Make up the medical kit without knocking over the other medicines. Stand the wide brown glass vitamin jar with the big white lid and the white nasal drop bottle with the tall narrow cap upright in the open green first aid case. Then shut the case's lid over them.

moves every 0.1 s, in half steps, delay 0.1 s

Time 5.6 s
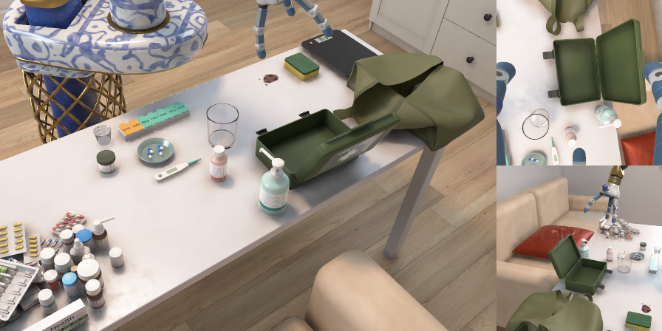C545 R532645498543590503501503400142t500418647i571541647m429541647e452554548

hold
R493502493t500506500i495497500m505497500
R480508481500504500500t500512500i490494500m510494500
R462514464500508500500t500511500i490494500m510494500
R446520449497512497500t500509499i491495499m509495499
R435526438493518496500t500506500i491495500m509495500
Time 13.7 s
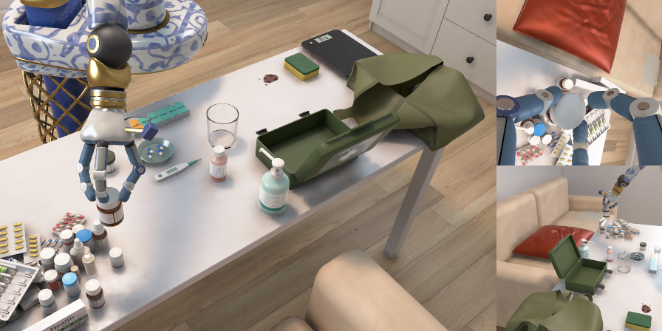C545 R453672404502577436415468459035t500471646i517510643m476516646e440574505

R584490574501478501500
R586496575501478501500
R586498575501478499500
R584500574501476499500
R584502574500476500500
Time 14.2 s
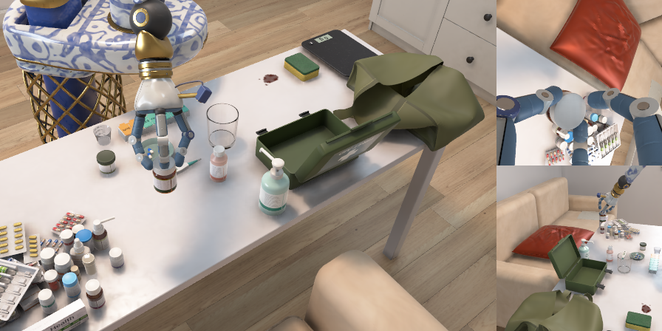C545 R475670423515577438424468443035t500471646i517510643m476516646e451565517

R584502574501476501500t500508497m506490497
R584500574501474501500e525488537
R581500571501474499500e517490535
R583502573501474499500e521492533
R587502574500474500500e519494532
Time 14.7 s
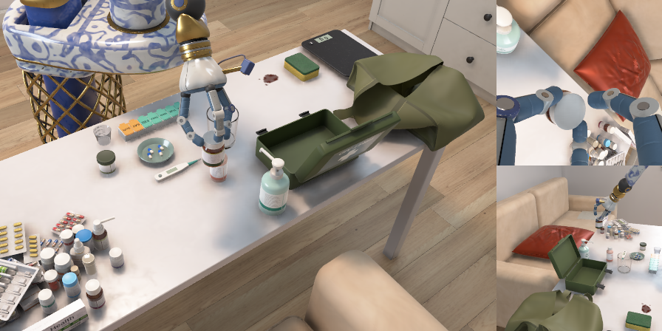C545 R497670442528578443439468427036t500471646i517510643m475515647e461562529

R584500574500474500500e518494531
R583502573501474499500
R583500573501474499500
R584500571500474500500
R586500573500474500500
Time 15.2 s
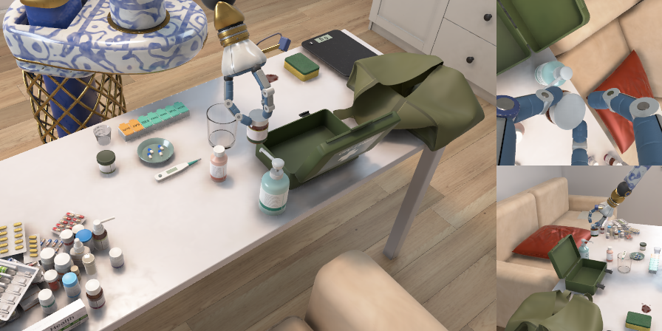C545 R520670462540577451458468415036t500471646i517510643m475515647e466560537

R586500573500476500500
R583504573500476500500
R583510573500476500500
R581520571503478500500
R581530568501480499500
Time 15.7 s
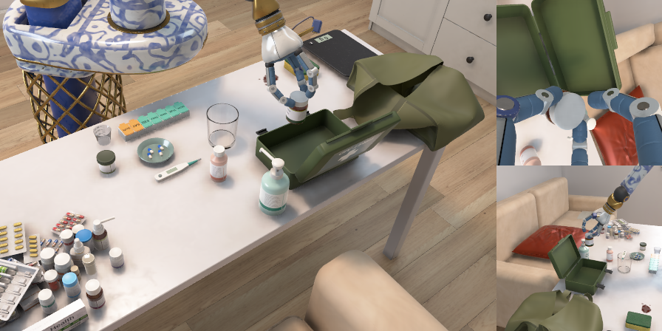C545 R542672481549578461477468408036t500471646i517510643m475515647e473561543

R575544563501482499500
R568558559500482500500e570540519
R554578548500484500500e578552516
R541590536499486499500e582564515
R525600521500490500500e582574512
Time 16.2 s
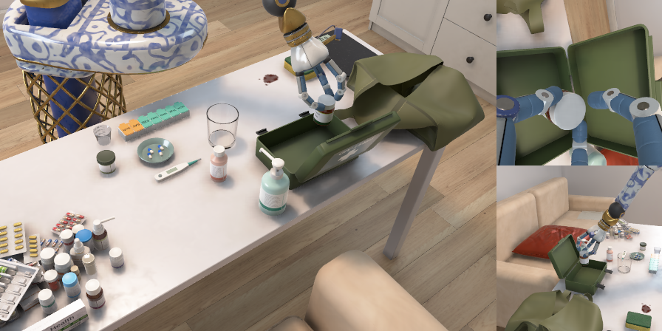C545 R560687496555578469492469405036t500471646i517510643m475515647e490570548

R510604510500494500500e581582516
R502592504e571580521
R500574500
R499550499
R499532499t500506498m506493497
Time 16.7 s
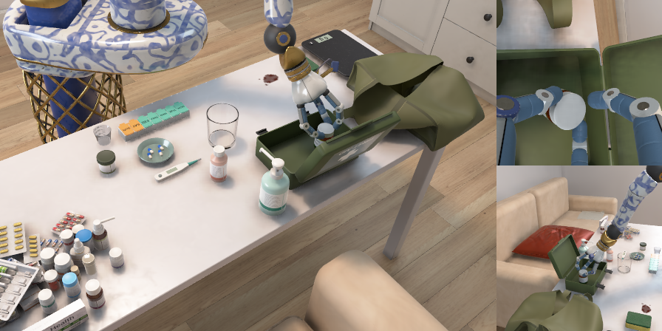C545 R562710498556578472496469405036t500471646i517510643m475515647e509590552

R497514500t500502499m502498499
R497506500t500499500i501500500m499500500
Rt500498500i501501500m497499500
Rt500497500i502501500m496499500
Rt500497500i503502500m496500500
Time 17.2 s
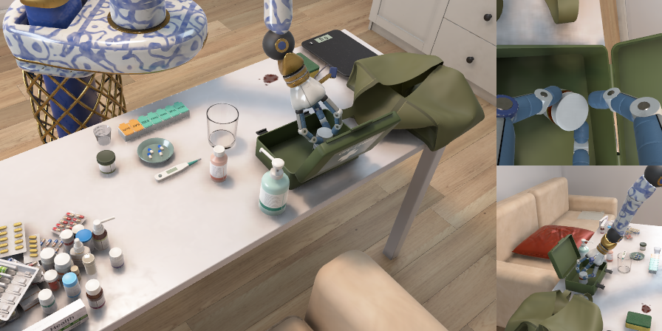C545 R562713498556578471495468405038t500470646i517510643m475517646e511594553

Rt500494500i508504501m494502500
Rt500494500i512507502m494503500
Rt500496501i511506503
Ri508505502m498501500
hold
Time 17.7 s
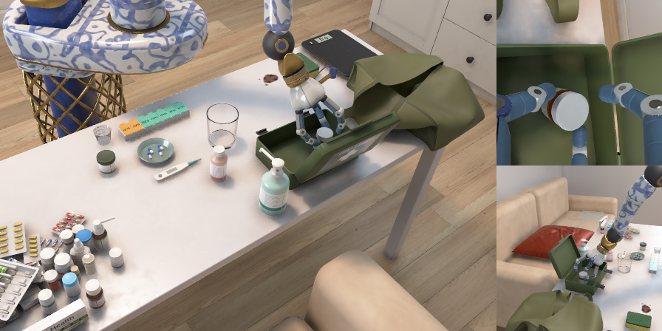C545 R562713498556578471495468405057t500462646i529517646m468519646e511594553

hold
R500480500
R500460500
R497434497500502500500i501500501
R493414493500506500500t500503500i499499501m502498501
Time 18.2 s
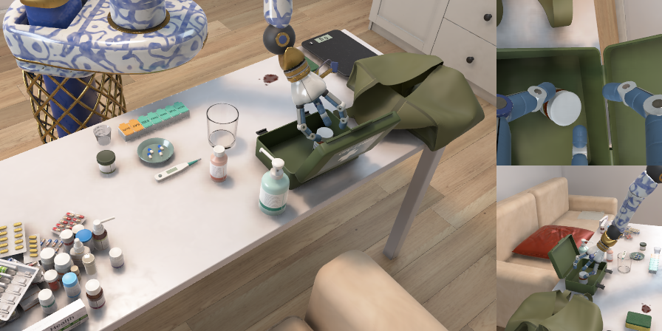C545 R562708498556578471495468405059t500462647i532519646m467519646e509590553

R478402485499510499500t500509500i493496500m507496500e432420493
R465402476500516497500t500512500i489494500m510494500e425424492
R448416462500520497500t500512500i489494500m511493500
R434432451499522499500t500503499i497498499m503498499
R422452443499524499500t500506498i492496497m508495497
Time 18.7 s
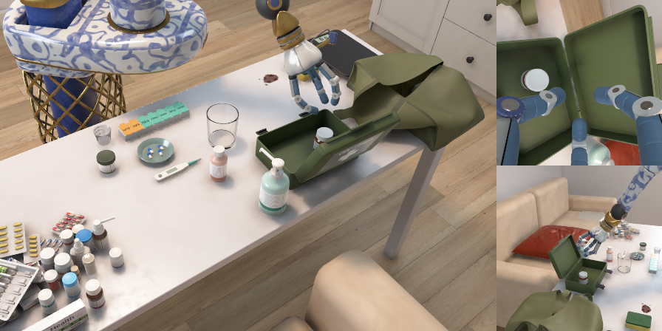C545 R555686493554577465485468406037t500474647i523514647m476514647e493572552

R416468437497524497500t500502500i497498500m503498500e472480504
R413482435496526496500t500503499i497498499m503498499
R413492435494528497500t500505498i494497498m506497498
R410498435494530497500t500500501i500500501m500500501e513508501
R410500435494532497500t500502500i497498500m503499500e520514499
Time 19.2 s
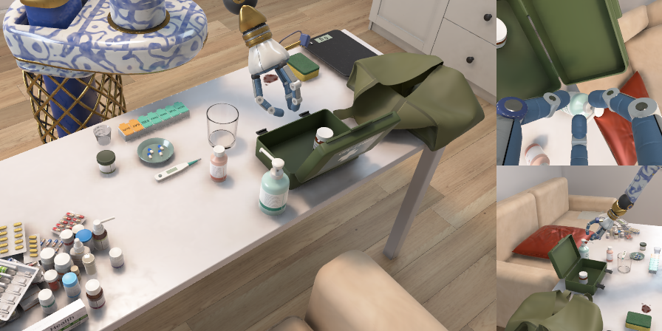C545 R531678474546574450461466414022t500481645i516509644m484509644e485567552

R409500436496532499500t500497502i503502502m497502502e527520501
R408500438496532499500m498501501
R409500439496532499500e527522489
R408500440496534499500e526524484
R406500442497534500500
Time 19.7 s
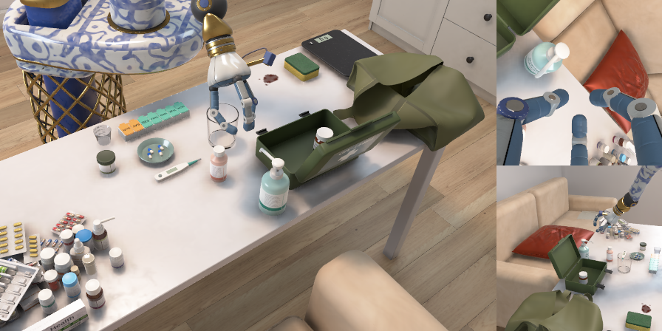C545 R509678459533571438440465428027t500478647i518511646m482511646e491571550

R406498442497534500500
R405500443499532501500
R404500445500532500500
R404500445500532500500
R404500448501530501500
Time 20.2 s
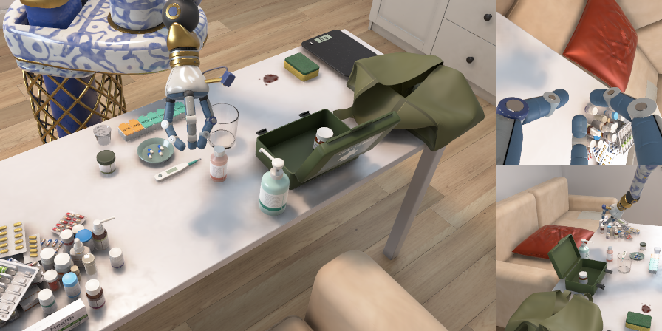C545 R481678442512571430420465451027t500478647i519511647m481511646e492574540

R404500448501528501500e477504445
R402500449500528500500e474506443
R402506449500526500500e477514440
R404514450499524501500e478522436
R405526452499522501500e482534431
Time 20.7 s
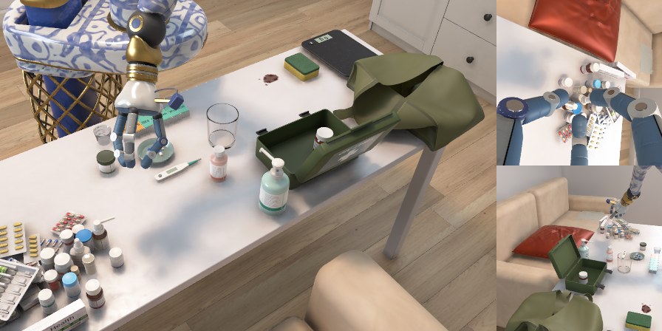C545 R455679429494571430411465472027t500478647i519511647m481511646e486576525

R408538454499522501500
R424554461500518500500
R443566470500514500500
R466566484
R484552493499502501500
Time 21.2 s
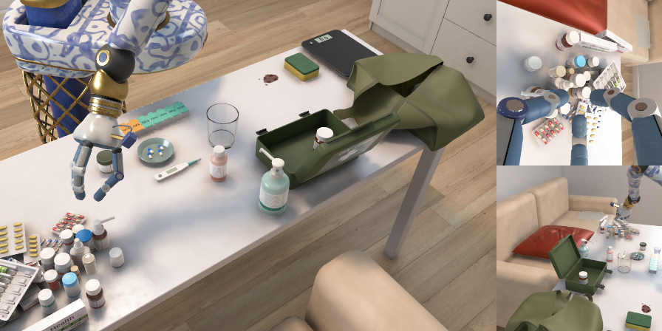C545 R435692419483571432407465487027t500478647i519511647m481511646e483589507

R497528500
R500510500
hold
hold
R497510483
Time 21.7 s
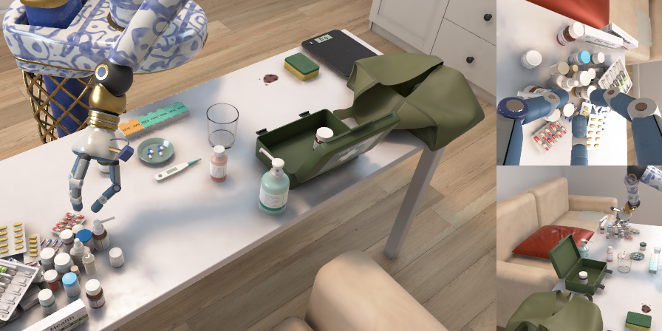C545 R434698418482571432407464487027t500478647i519511647m481511646e486597503

R492522465
R489536451
R489544451e475544460
R492542462
R495534479t500503500i498498500m502499500
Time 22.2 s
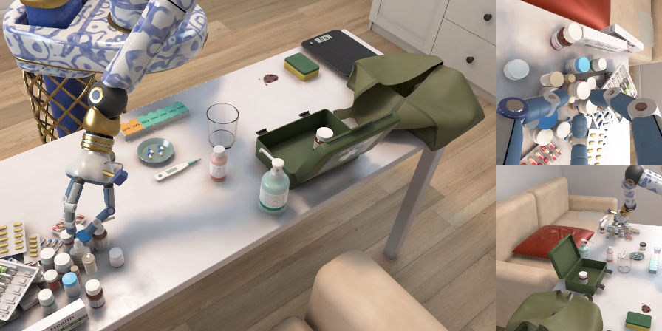C545 R431706408482571432407464487027t500478647i519511647m481511646e482604496

R498522493t500506500i496497500m504498500
R500512497i496497500
Rt500506500i495497500m504497500
Ri495497500m504497500
Rt500501500i498499500m502499500
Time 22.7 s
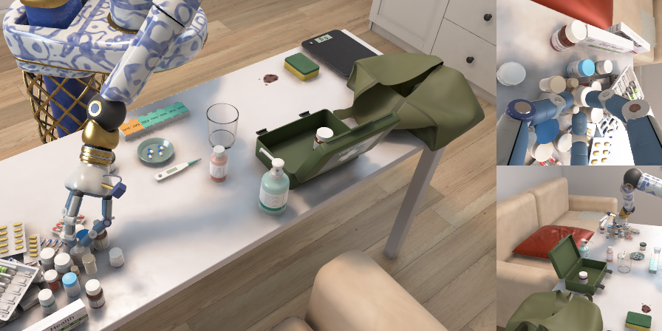C545 R431710406482571432407464487015t500485647i514508647m486508647e482610493

Rt500504498i495497498m505497498
Rt500507497i493496496m507496496
hold
hold
hold
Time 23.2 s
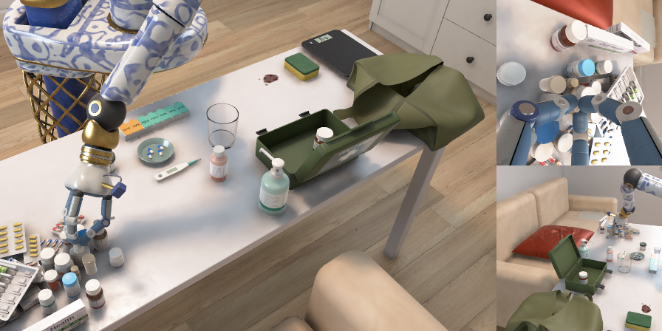C545 R431710406482571432407464487005t500489646i507504644m490507645e482610493

R500488500m504495498
R499476501
R499458501
R500442500
R501426499
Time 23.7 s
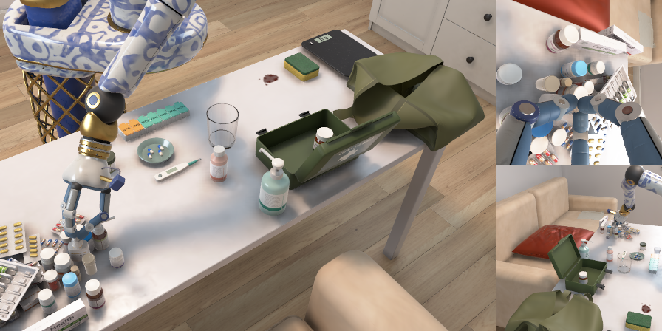C545 R431704406482571432407464487004t500489646i506503643m490508646e481606494

R500420500
R499428501
R500444500e467444521
R500468500m503494497
hold
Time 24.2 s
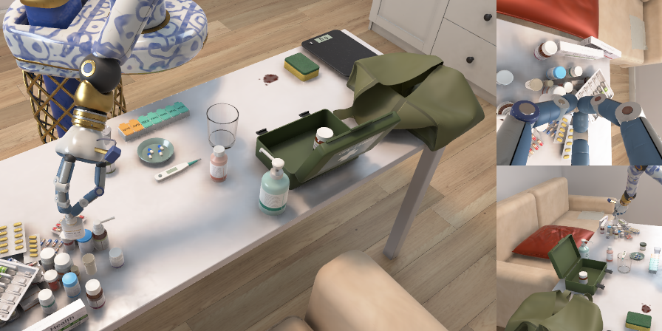C545 R431687406482571431407464487004t500489646i506503643m490508646e474589501

hold
hold
hold
hold
hold
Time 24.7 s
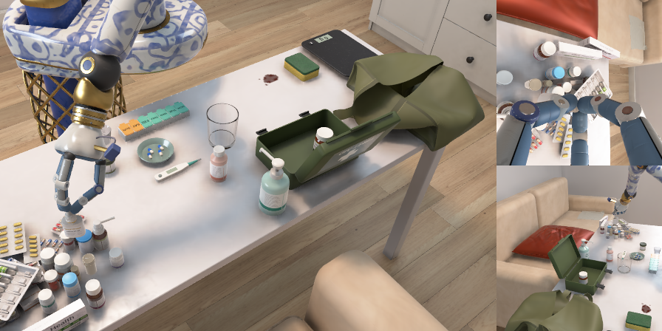C545 R431686406482571432407464487004t500489646i506503643m489507646e473587501

hold
R501478501500498500500
R509456505500496500500
R526438519500490500500
R546432533500486500500
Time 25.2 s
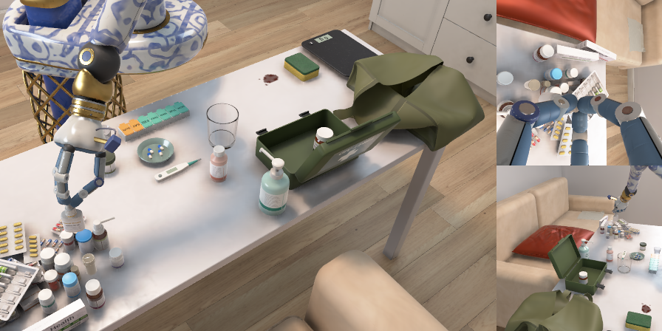C545 R432682407483571431408464486004t500489646i506503643m489507646e471583503

R566440546500482500500
R579456556501480499500
R587474560501478499500
R589484563500476500500e520472563
R591492564500474500500
